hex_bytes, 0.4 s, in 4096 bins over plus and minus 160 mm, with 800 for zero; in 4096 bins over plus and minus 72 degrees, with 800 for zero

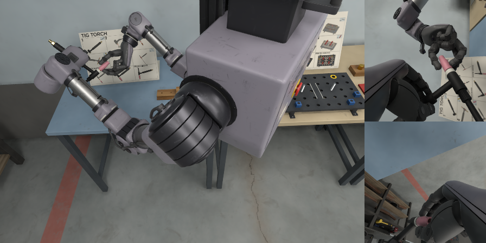R -365 589 785, -85 -1 -52, 16 95 -27, 17, tips 15 30 124, 22 63 125, 5 61 126, -12 43 56, -28 40 51. L -442 553 768, -37 61 70, -65 36 -67, 14, tips 15 -31 124, 22 -61 126, 5 -60 125, -12 -60 122, -30 -55 109. Base. Camera 1803, -6 78 63, 100 7 0

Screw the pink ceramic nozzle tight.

8087E9807810650365BBA7FF7D38008038208018008448008008008008008008007FB8027FE800800800FFF800800800800800800800800800800800800800800800800800800
